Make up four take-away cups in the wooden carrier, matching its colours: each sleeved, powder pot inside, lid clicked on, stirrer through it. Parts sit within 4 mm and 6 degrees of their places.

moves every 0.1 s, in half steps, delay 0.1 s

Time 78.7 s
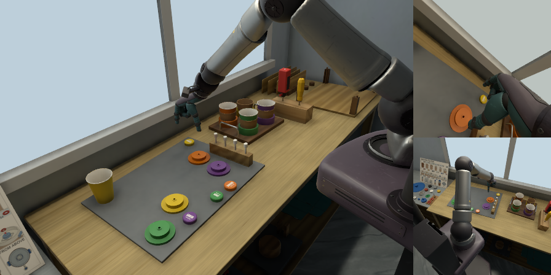C530 R471624487499600501420499560061t515495625i515599626m506543574r490540566l479539559e536519415

R393498413499478502500e462536455
R392496414500478500500e462542457
R392498414500478500500
R390500413500480500500
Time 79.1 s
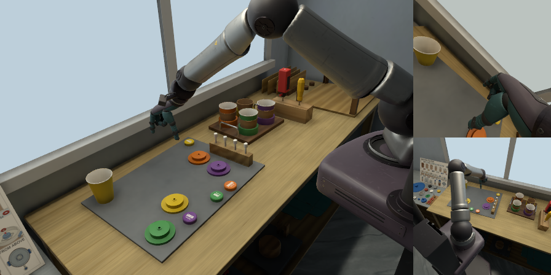C530 R452624472499600500413499550061t515495625i515599626m506543574r490540566l479539559e529525407

R392500414500480500500
R393502413500480500500
R393504413499480502500e465570480
R393508413499480502500e466580491
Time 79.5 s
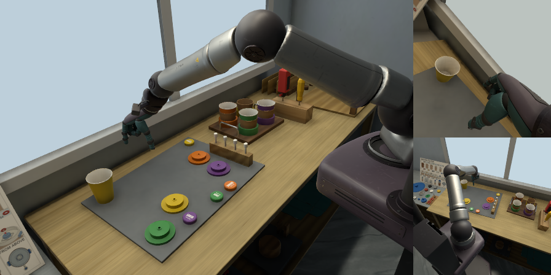C530 R433625457500600500408500539061t515495625i515599626m506543574r490540566l479539559e522535399

R393514415499480502500e469592501
R398520419502480501500
R418530433502484501500
R445534451499488502500
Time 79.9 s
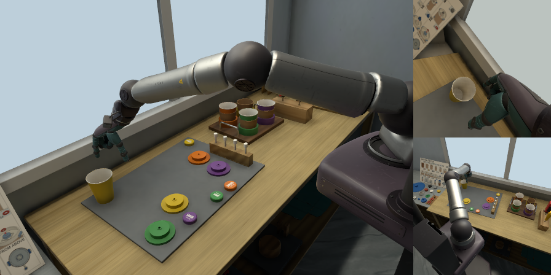C530 R414627443500600500404500527061t515495625i515599626m506543574r490540566l479539559e517550398

R473526473
R490512490
hold
hold
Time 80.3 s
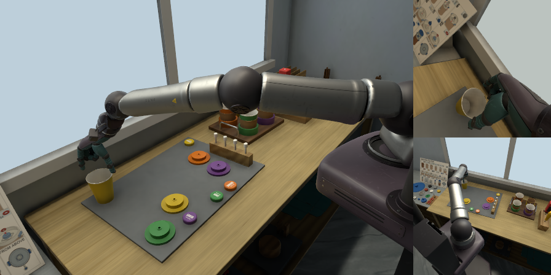C530 R406632436500600500403500522061t515495625i515599626m506543574r490540566l479539559e515561401

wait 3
R504496501
R506496502
hold
R506496499
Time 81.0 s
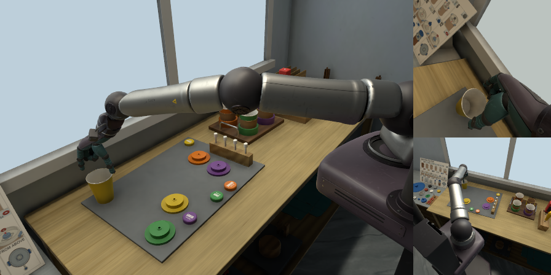C530 R406632437500600500403500522061t515495625i515599626m506543574r490540566l479539559e515562401

hold
hold
hold
R504518498t500504500i500496500
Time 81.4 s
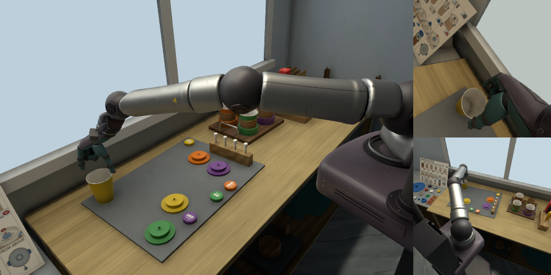C530 R406632437500600500403500522061t515495625i515599626m506543574r490540566l479539559e515561401

R504536498503500500500
R504546498t500504500
R501540498t500504500i500497500
R503524500t500504500i500497500
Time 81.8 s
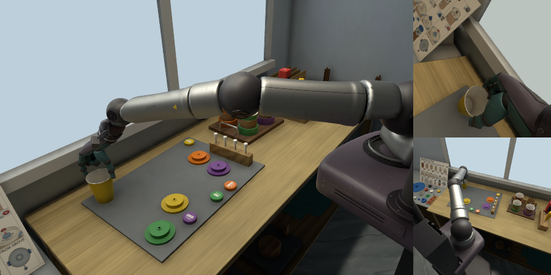C530 R406638436500600501403500522054t515500625i515594626m506543574r490540566l479539559e514564401

R503510500i500497500
Rt500503500i500497500
Rt499503500i500497500
Rt499499500i500501500
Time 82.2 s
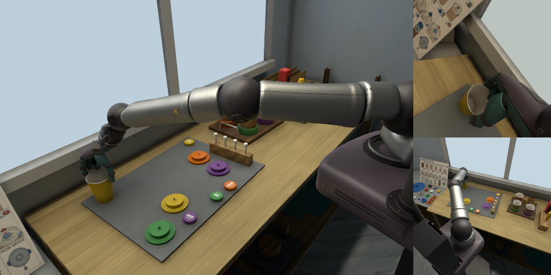C530 R406640436500600501403500522049t515503625i515591626m506543574r490540566l479539559e514567401

Rt500504500i500497500m500500499
Rt501508500i500492500m500500497r500500497l500500497
R506494499t501510500i501490500
R506472499t500510500i501490500m500500497r500500497
